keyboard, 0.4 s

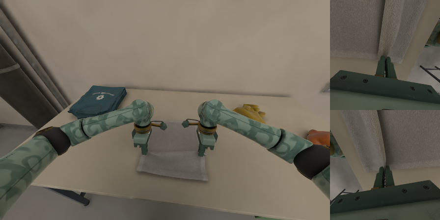R 161 465 255, -4 97 -25, 10 25 96, 4. L -93 472 267, -2 97 -24, -11 -25 -96, 4. Base. Head 7 40. Camera 1339, 0 64 77, 100 0 0

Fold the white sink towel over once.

R> d1 f15 w13 k2 x2 L> d2 f11 w11 k2 j1 x1
